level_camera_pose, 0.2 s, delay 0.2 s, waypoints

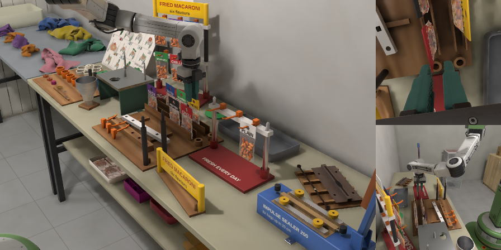R 0 705 1593, 1 100 0, 82 -1 58, 18. Base. Camera 882, -1 46 89, 100 2 0
R500676648501600500582499558018 B500500500

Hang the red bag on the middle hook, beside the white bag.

R498687645501600500582500558018 B500501500
